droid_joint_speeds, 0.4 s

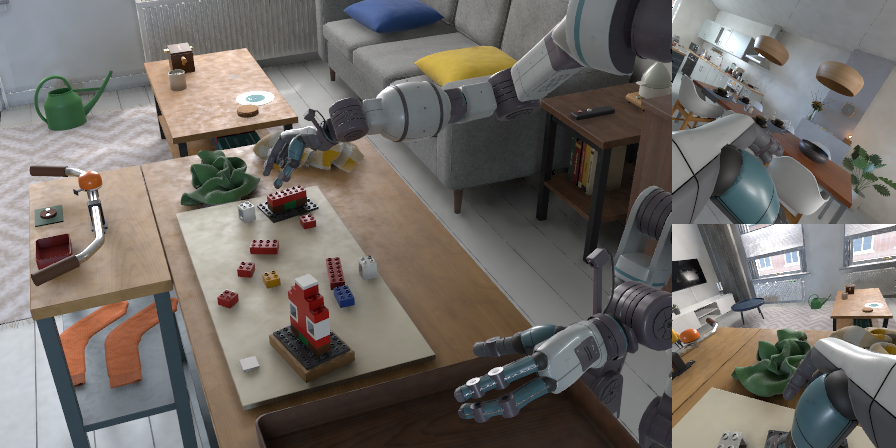R joints -18 41 36 102 9 -60 111, 418 -848 97, 64 -14 -76, -24 -97 -2, 32, tips 21 22 153, 22 94 154, 9 54 92. L joints 28 25 -17 114 12 -41 83, 762 120 288, 57 -72 -39, -82 -53 -22, 119, tips 21 14 152, 30 -130 154, 6 -130 154. Torso joints 546. Base. Camera 1413 649 1030, -53 -67 -52, -77 64 -4

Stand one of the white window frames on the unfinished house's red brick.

[-0.26, 0.23, 0.06, -0.13, 0.53, 0.55, -0.41, 0.71, 0.000, 0.000, 0.000, 0.000, 0.000, 0.000, 0.000, 0.000, 0.000, 0.01, 0.00, 0.00, 0.01, 0.00, -0.01, 0.00, 0.00, 0.000, 0.000, 0.000, 0.000, 0.000, 0.000, 0.000, 0.000, 0.000, -0.004, 0.000, 0.000, 0.000]
